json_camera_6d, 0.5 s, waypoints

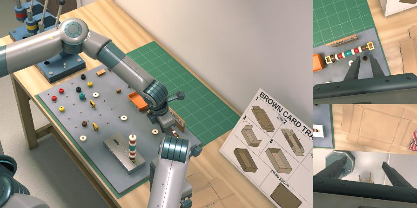R 31 292 1375, -6 68 74, 54 64 -54, 128. L 41 112 1815, 18 57 80, 47 67 -58, 34. Base. Camera 1480, 5 -67 -74
{"right": {"position": [0.031, 0.292, 1.375], "rotation": [0.837, -0.370, 0.403, 0.544, 0.638, -0.544], "gripper": 0.128}, "left": {"position": [0.041, 0.112, 1.815], "rotation": [0.866, -0.478, 0.147, 0.467, 0.668, -0.579], "gripper": 0.034}, "base": [0.000, 0.000, 0.000]}

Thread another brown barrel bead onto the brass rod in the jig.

{"right": {"position": [0.031, 0.292, 1.376], "rotation": [0.837, -0.370, 0.403, 0.544, 0.638, -0.544], "gripper": 0.128}, "left": {"position": [0.038, 0.139, 1.844], "rotation": [0.866, -0.478, 0.147, 0.467, 0.668, -0.579], "gripper": 0.034}, "base": [0.000, 0.000, 0.000]}
